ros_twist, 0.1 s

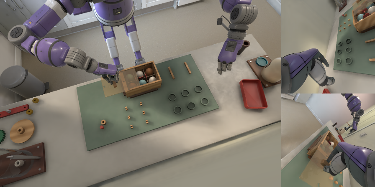R 485 -135 106, 32 3 -95, 4 100 5, 3, tips 15 34 124, 16 59 125, 6 46 62, -10 43 56. L 617 362 177, 24 20 -95, -64 76 0, 25, tips 16 -19 124, 15 -74 125, 6 -43 74, -10 -40 66. Base. Camera 888 -88 825, -38 8 -92, 30 95 -4

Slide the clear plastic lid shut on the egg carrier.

right_twist: {linear: {x: 0.001, y: 0.139, z: -0.005}, angular: {x: 0.00, y: 0.00, z: 0.00}}
right_gripper: {position: 0.000}
right_thumb: {thumb_x: 0.000, thumb_y: 0.000, thumb_z: 0.000}
right_index: {index_x: 0.000, index_y: 0.000, index_z: 0.000}
right_middle: {middle_x: 0.000, middle_y: 0.000, middle_z: 0.000}
right_ring: {ring_x: 0.000, ring_y: 0.000, ring_z: 0.000}
left_twist: {linear: {x: 0.000, y: 0.000, z: 0.000}, angular: {x: 0.00, y: 0.00, z: 0.00}}
left_gripper: {position: 0.025}
left_thumb: {thumb_x: 0.000, thumb_y: 0.000, thumb_z: 0.000}
left_index: {index_x: 0.000, index_y: 0.000, index_z: 0.000}
left_middle: {middle_x: 0.000, middle_y: 0.000, middle_z: 0.000}
left_ring: {ring_x: 0.000, ring_y: 0.000, ring_z: 0.000}
cmd_vel: {linear: {x: 0.000, y: 0.000}, angular: {z: 0.00}}
